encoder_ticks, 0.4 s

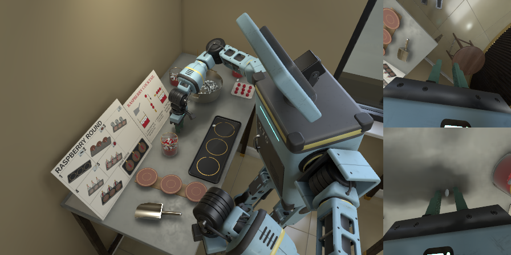R joints 84 72 -97 112 -104 70 -102, 372 -384 876, -1 1 -100, 58 81 0, 30. L joints 123 62 -89 107 105 -105 48, 415 332 1183, 0 0 -100, -1 100 0, 27. Torso joints 498. Base. Camera 529 609 1970, -15 -66 -74, -98 20 1
3005,2867,949,3322,863,2849,892,30,3445,2750,1031,3266,3245,859,2593,27,498,0,0,2048

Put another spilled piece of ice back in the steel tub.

2998,2863,948,3315,859,2841,891,30,3445,2749,1031,3265,3245,859,2593,27,498,0,0,2048
